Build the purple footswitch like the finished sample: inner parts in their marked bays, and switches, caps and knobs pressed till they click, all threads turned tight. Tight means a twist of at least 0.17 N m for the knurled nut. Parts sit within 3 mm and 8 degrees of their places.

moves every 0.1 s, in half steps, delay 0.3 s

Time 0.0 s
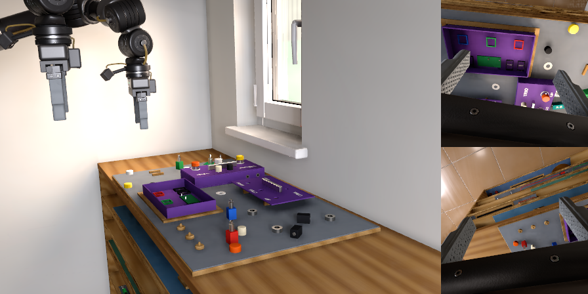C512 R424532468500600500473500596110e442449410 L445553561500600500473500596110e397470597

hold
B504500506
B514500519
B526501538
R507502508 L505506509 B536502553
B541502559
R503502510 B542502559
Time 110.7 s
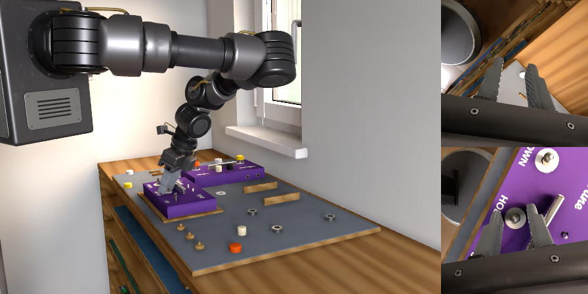C512 R459596552460590519543500590032e527510497 L378546642500600500553500585030e320461636

R500452500
R500456500
R498470501
R500486500
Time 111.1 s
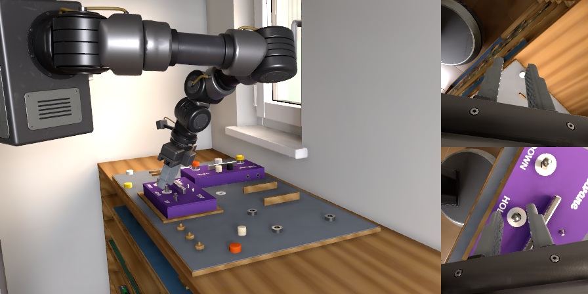C512 R459591552460590519543500590032e527508497 L378546642500600500553500585030e320461636

hold
hold
hold
B500500495
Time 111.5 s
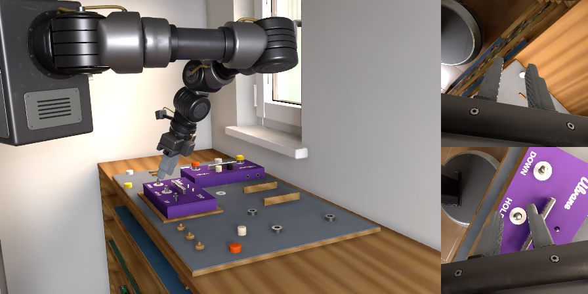C512 R459586552460590519543500590032e528503497 L378546642500600500553500585030e320461636

B500500481
L502500499 B500500463
B500500449
R504500495 L507498496 B500500446
R502500496 B500500452
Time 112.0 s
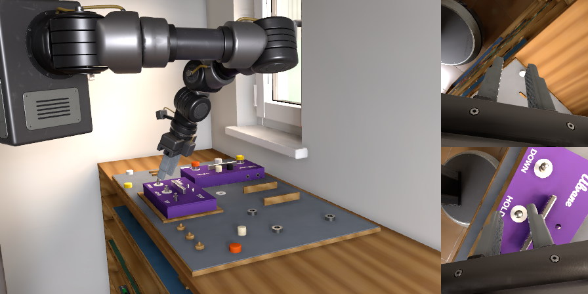C512 R461586549461590521546500589032e528503488 L383547642500600500556500583030e327461639

B500500466
B500500485
R496500505 L493502504
hold
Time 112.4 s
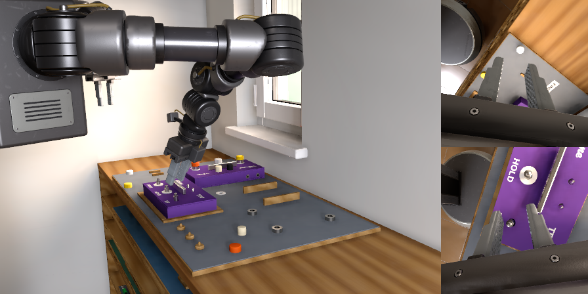C512 R468586536464590526558500581032e526503470 L405546639500600500567500574030e345461644

hold
hold
hold
R507494508498500497512
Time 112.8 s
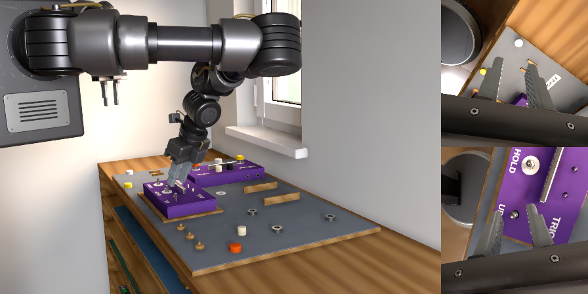C512 R469586534465590527560500580032e525503466 L407547639500600500569500572030e349461645

R514490520496500493500
R528490541491500489500
R547496561487500485500
R562500580484500479500
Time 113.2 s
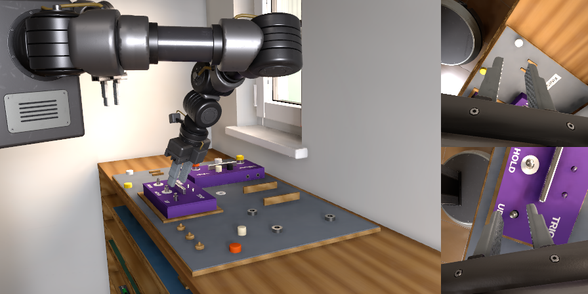C512 R469586534465590526560500580032e525503467 L408546639500600500569500572030e349461645

R571502591482500476500
R573502594481500474500
R573502594480500473500
R566510582483500475500
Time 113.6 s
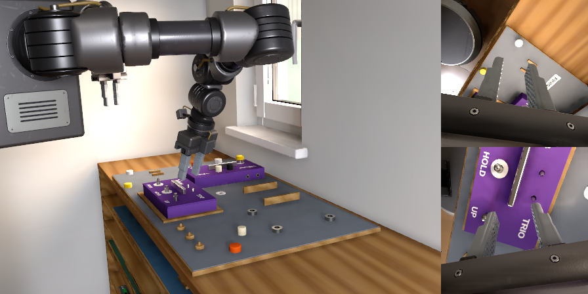C512 R478585546475595519560500580044e522497482 L408546639500600500569500572030e349461645

R554522566485500478500
R535528540491500484500
R518526520494500490500
R507516505
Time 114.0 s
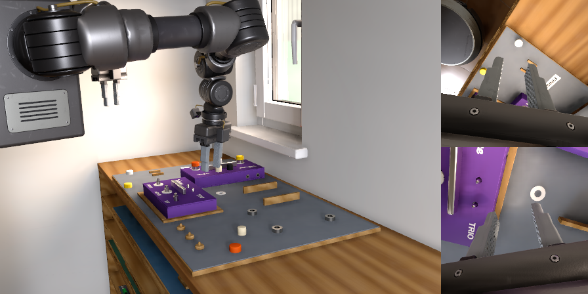C512 R492586565492600505560501580044e511492506 L407546639500600500569500572030e349461645

hold
R502500499
hold
hold
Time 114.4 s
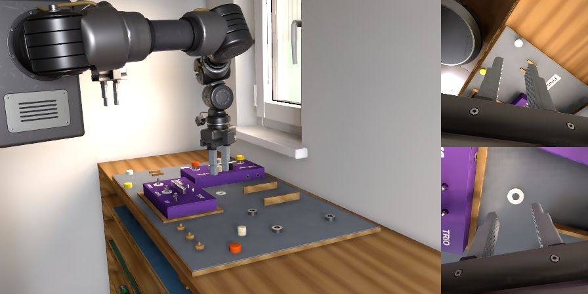C512 R497590571499600500560500580044e504495516 L408546639500600500569500572030e349461645

R500516500
R501532502
R501548502499500498500
R501556502
R500554500
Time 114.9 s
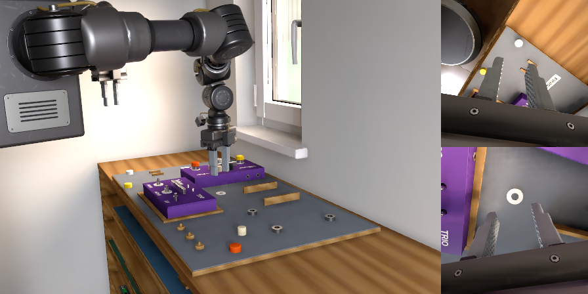C512 R497591571500600500560500580044e504495516 L408546639500600500569500572030e349461645

R502544499
R500530500
R500518500
R499508498
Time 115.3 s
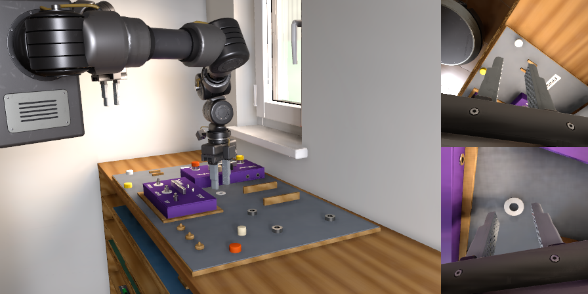C512 R498602571500600500560500580044e502503518 L408546639500600500569500572030e349461645

hold
hold
R500504500500500500460
R500504500500500500460
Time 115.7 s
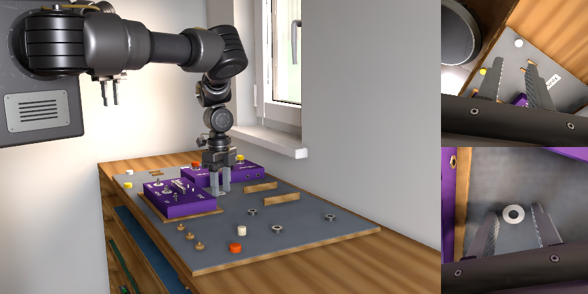C512 R498606571500600500560500580044e502506518 L407546639500600500569500572030e349461645

R500504500500500500460
R500504500500500500462
R502504499
hold
hold
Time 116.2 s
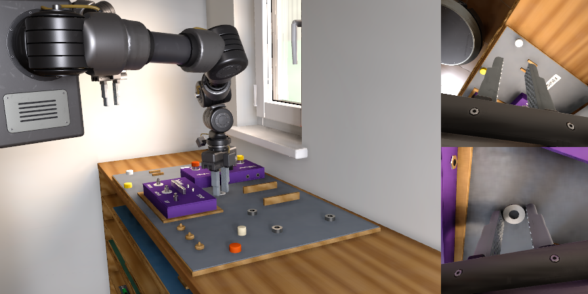C512 R497606571500600500560500580027e502506518 L407546639500600500569500572030e349461645

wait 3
R502488499
R500468496
R490436483
R476418463e530434464
R456428431e537438449
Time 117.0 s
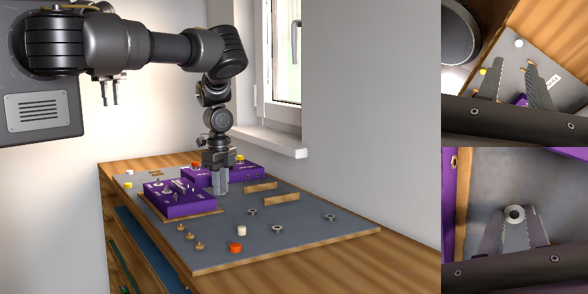C512 R497606571500600500560500580027e502505518 L407546639500600500569500572030e349461645

R439452401
R431476385
R429492381
R433502388
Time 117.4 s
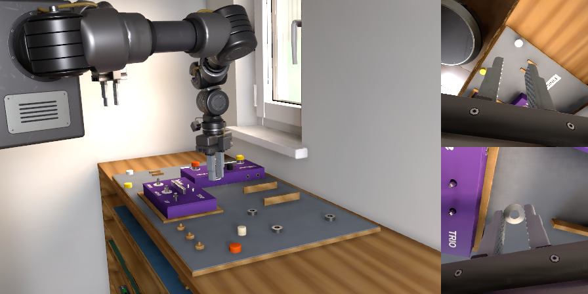C512 R493592563501600501560499580027e507494511 L407547639500600500569500572030e349462645

R439506401
R456510428
R472512456
R486510480
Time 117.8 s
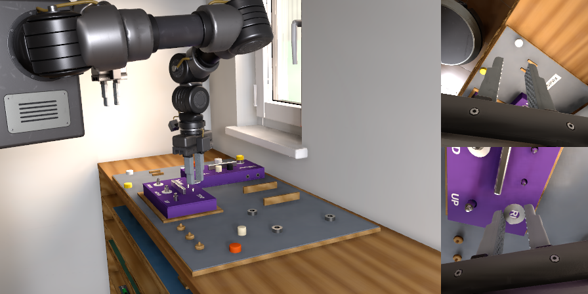C512 R479589541501600501560499580027e515492499 L408546639500600500569500572030e349462645

R496504493
hold
hold
hold
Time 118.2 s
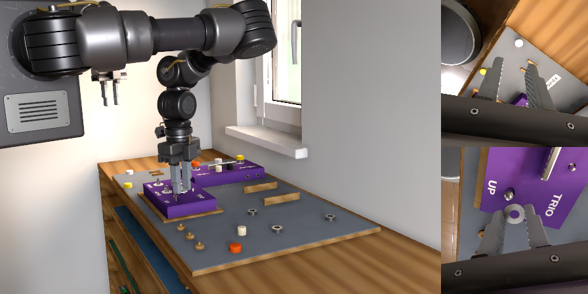C512 R473591530500600500560500580027e516495497 L408546639500600500569500572030e349462645

R486500508508500509500
R477502516514500520500e517514462
R480506514513500518500
R489510509508500509500
R493514504
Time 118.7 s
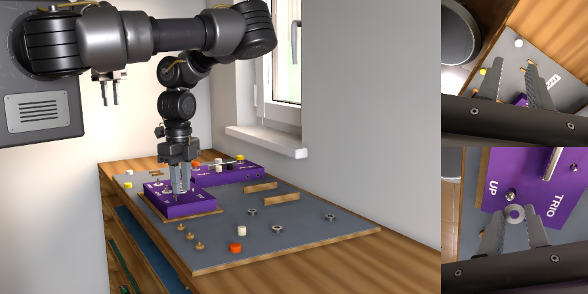C512 R472591530498600502560500580027e516495496 L407546639500600500569500572030e349462645

R497516502
R500514500
R500510500
R498504501
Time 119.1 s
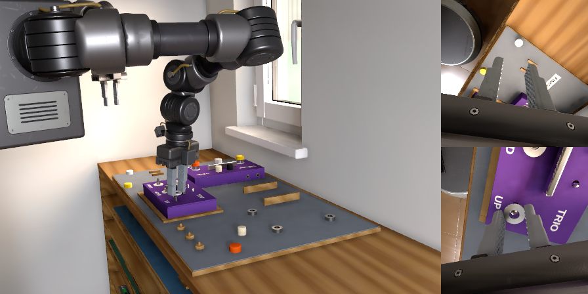C512 R469593532490599508560500580027e518499492 L408546639500600500569500572030e349462645

R495502503499500498500
R497504502491500489500
R500502500484500479500
R500500500487500482500
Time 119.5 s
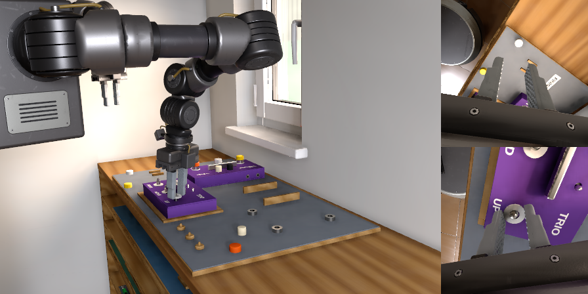C512 R469595533490599508560500580027e518500492 L408546639500600500569500572030e349462645

hold
hold
R500500500501500502500
hold
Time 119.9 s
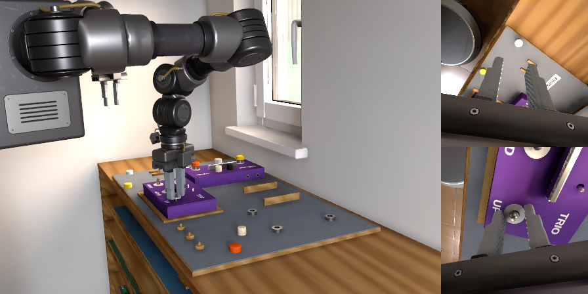C512 R469595533500600500560500580027e513498502 L407547639500600500569500572030e349462645

hold
R500504500
R502510499
R502512499
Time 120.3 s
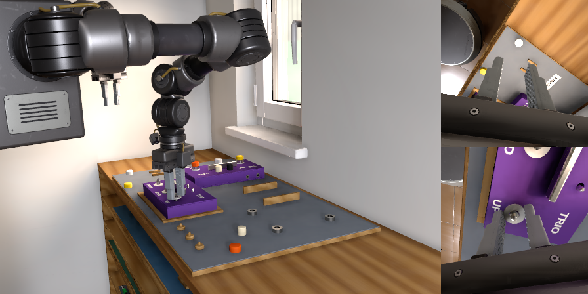C512 R469595533500600500560500580027e513498503 L408546639500600500569500572030e349462645

R500510500
R500506500
hold
hold
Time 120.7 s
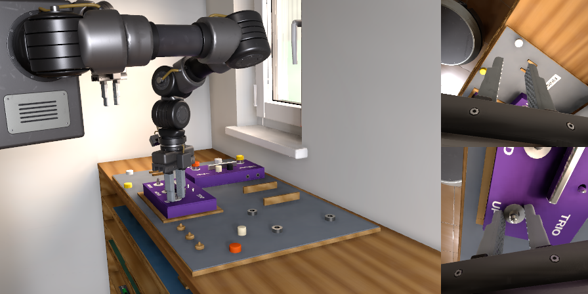C512 R469597533500600500560500580027e513500502 L408546639500600500569500572030e349462645

hold
R500502500500500500510
R500502500500500500506
hold
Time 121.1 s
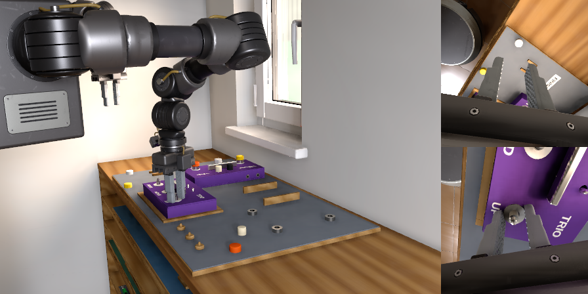C512 R469597533500600500560500580027e513500503 L407546639500600500569500572030e349462645

hold
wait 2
R503488498500500500508
R512474497
R538460494
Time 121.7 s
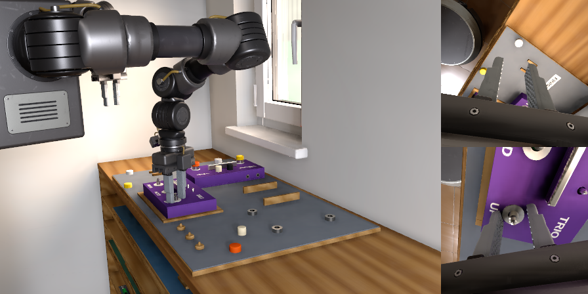C512 R469597533500600500560500580032e513500503 L407546639500600500569500572030e349462645

R567456489
R598468485
R617486483
R628498482e526486421
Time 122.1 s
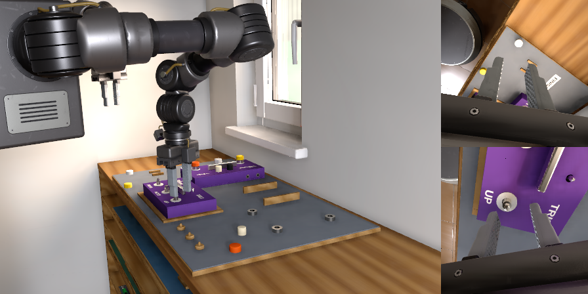C512 R474592532500600500560500580040e515496499 L407547639500600500569500572030e349462645

R626500483
R616502484
R598504485
R568508491
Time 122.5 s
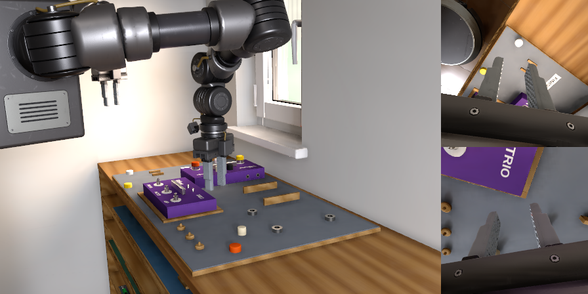C512 R501589528500600500560500580040e522491479 L408546639500600500569500572030e349461645

R543510494
R517508497
hold
hold
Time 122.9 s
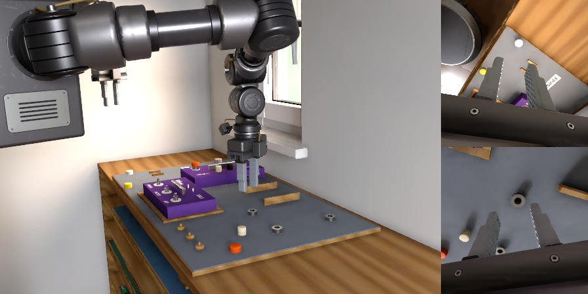C512 R516590526500600500560500580040e524491474 L408546639500600500569500572030e349461645

hold
hold
R500514500
R498530501
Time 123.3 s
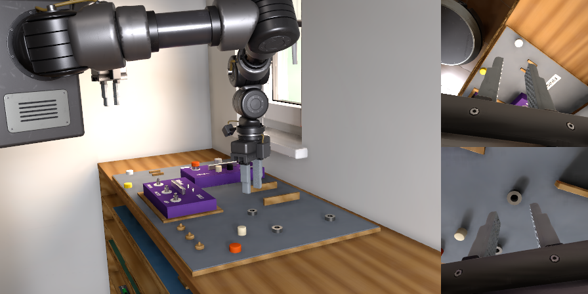C512 R517591526500600500560500580040e524492473 L407546639500600500569500572030e349461645

R500546500
R502552499
R500550500
R500542500
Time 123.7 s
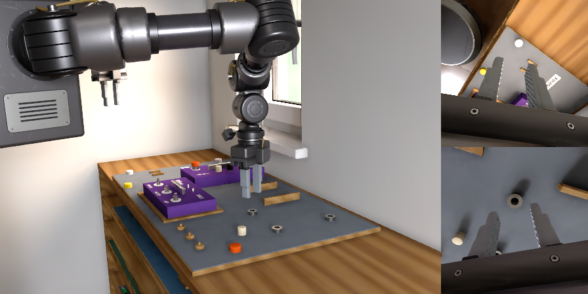C512 R517594526500600500560500580040e524494474 L408546639500600500569500572030e349461645

R500528500
R500518500
hold
hold
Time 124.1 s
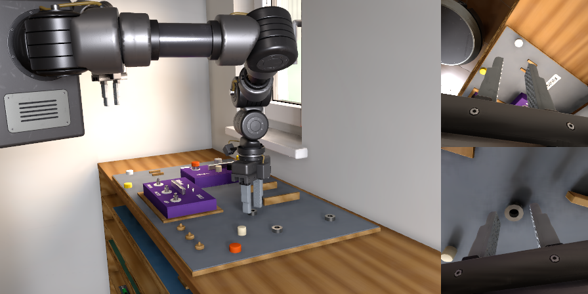C512 R517604526500600500560500580040e523501476 L408546639500600500569500572030e349461645

hold
R499500498500500500460
hold
hold
hold
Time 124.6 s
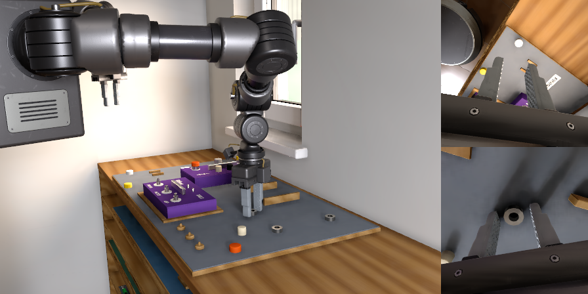C512 R517606526500600500560500580040e523502476 L408546639500600500569500572030e349461645

hold
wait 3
R500484500
R497466502500498500500
R484438512500488500500
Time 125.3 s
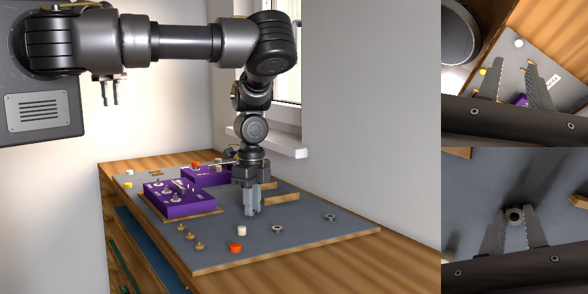C512 R517606526500600500560500580024e523502476 L408546639500600500569500572030e349461645

R467420526500476500500e492440523
R437430548500468500500e486444547
R411452565498464501500
R394476577498462501500
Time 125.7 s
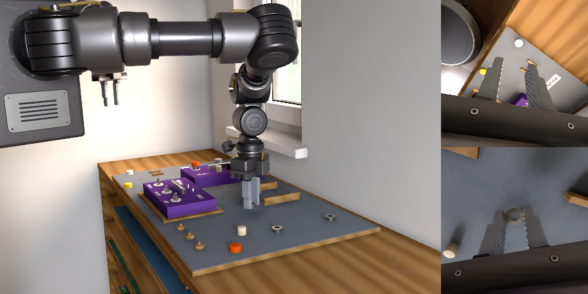C512 R516599527500600500557500582024e523498476 L408546639500600500569500572030e349461645

R392492581500462500500
R390500582500462500500
R390500582500462500500
R389500580500462500500
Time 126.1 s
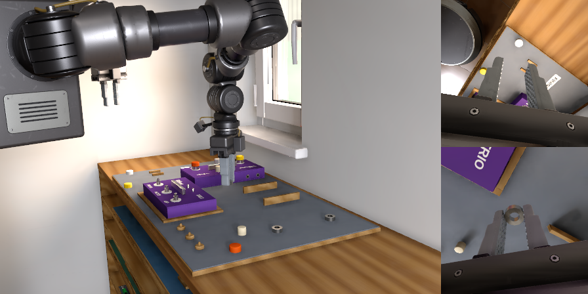C512 R500588539500600500536500593024e519490489 L407546639500600500569500572030e349462645

R391500579501464502500
R401502573501468502500
R414504563501470502500
R438508545502478499500
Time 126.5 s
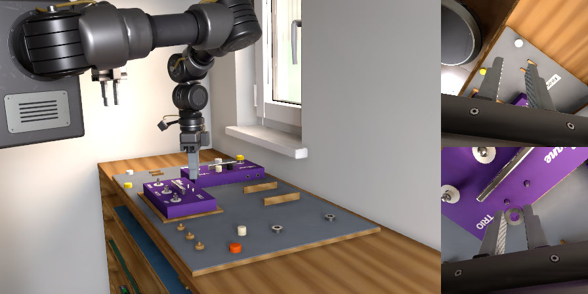C512 R477588556501600499509501600024e507490512 L408546639500600500569500572030e349462645

R463510528502486499500
hold
R497502502
hold
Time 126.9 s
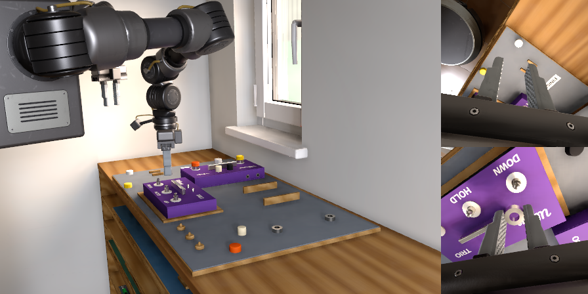C512 R459589568500600500488500599024e493492527 L407547639500600500569500572030e349462645

hold
R500500500
R493500500500500507500
R480500498498500520500
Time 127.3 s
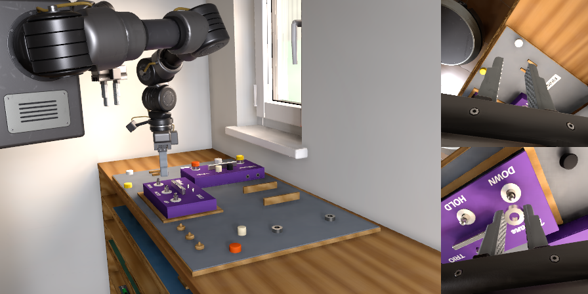C512 R457590570500600500486500599024e491493528 L408546639500600500569500572030e349462645

R477504497497500523500
R482508497497500515500
R491514496500500507500
R495516499
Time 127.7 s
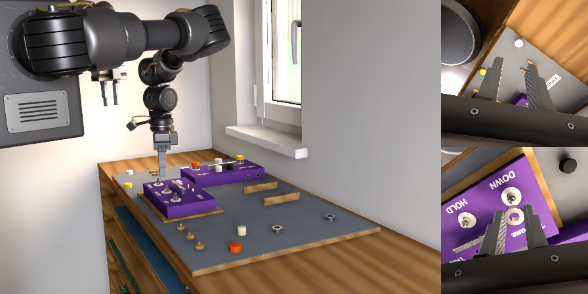C512 R455590570495600499486500599024e493494527 L407546639500600500569500572030e349462645

R498516501
R501510502
R500506500
R495502499
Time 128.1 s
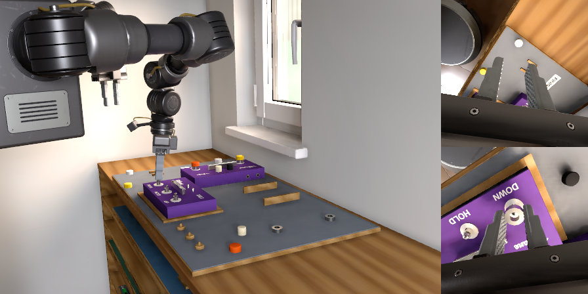C512 R453593569487599498486500599024e494497526 L408546639500600500569500572030e349462645

R494504497500500493500
R497504499502500480500
R498502501505500476500
R498500501503500485500
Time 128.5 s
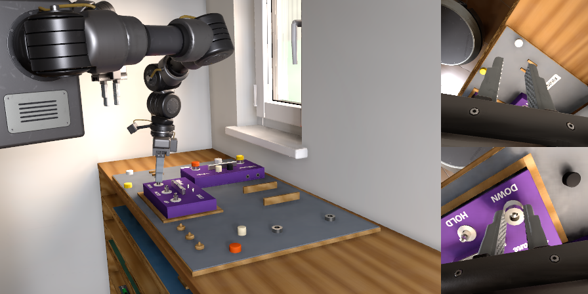C512 R453594569487599498486500599024e494498526 L408546639500600500569500572030e349462645

hold
hold
R500504500
R500508500
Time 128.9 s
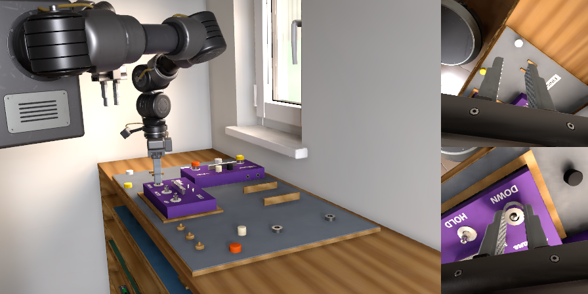C512 R453595569500600500486500599024e489497530 L407546639500600500569500572030e349462645

R500508500
hold
hold
R500502500500542500500
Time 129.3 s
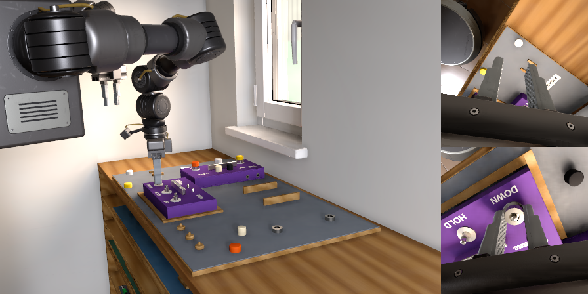C512 R453596569500600500486500599024e489497530 L408546639500600500569500572030e349462645

R500502500500586500500
R500502500500608500500
R500502500500612500500
R500502500500610500500e502508496
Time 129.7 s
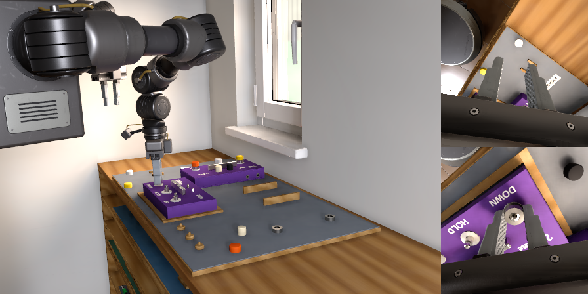C512 R453596569500600500504500600024e489498530 L408546639500600500569500572030e349462645

R500502500500610500500e500500500
R500502500500610500500e500498500
R500502500500612500500e500498500
R500502500500612500500
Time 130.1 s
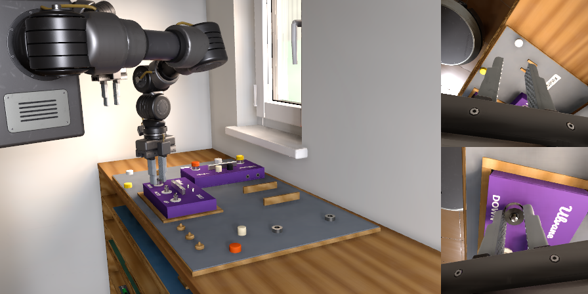C512 R453596569500600500579500561024e490502529 L408546639500600500569500572030e349461645

R500502500500610500500e498498504
R500502500500610500500
R500502500500608500500e500500500
R500502500500610500500e500500500
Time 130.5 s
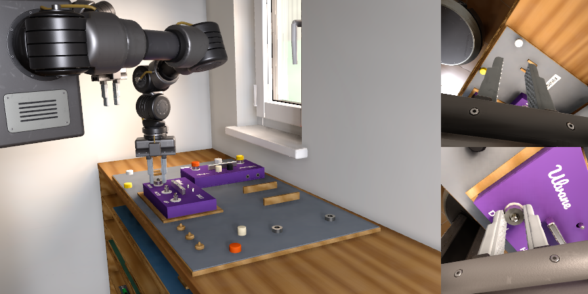C512 R453596569500600500600500496024e490502529 L407546639500600500569500572030e349461645

R500502500500608500500e500504500
R500502500500610500500e498500504
R500502500500610500500
R500502500500610500500e498498504
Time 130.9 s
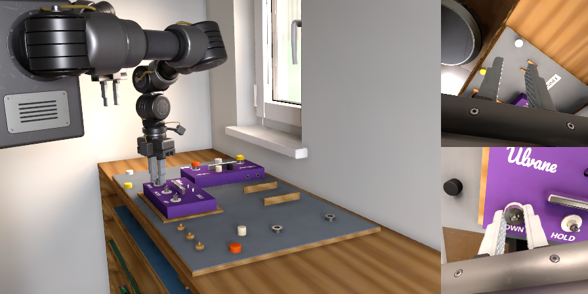C512 R453596569500600500569500427024e490502529 L407546639500600500569500572030e349462645

R500502500500612500500
R500502500500610500500e498498504
R500502500500610500500e498496501
R500502500500610500500
